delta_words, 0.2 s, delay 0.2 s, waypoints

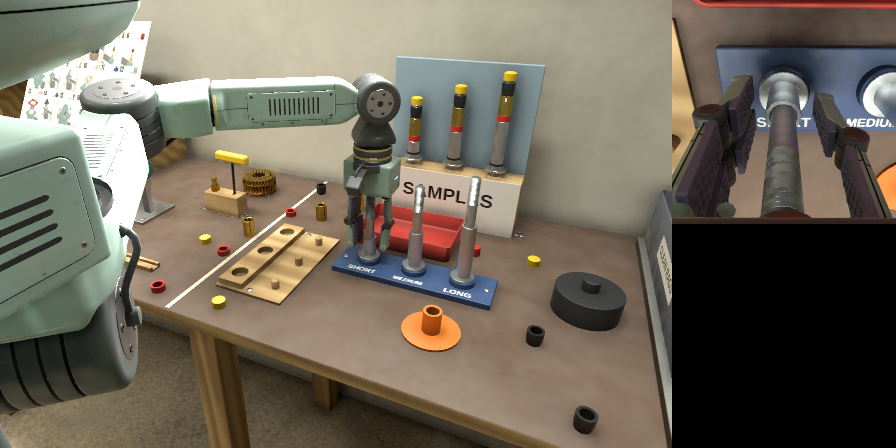R 58 416 739, 0 100 0, 90 0 -43, 42. Base. Camera 1236, 0 47 88, 100 1 0

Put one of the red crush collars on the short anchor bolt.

R left 9 up 7 near 20 tipaway 0 close 1 B500499500
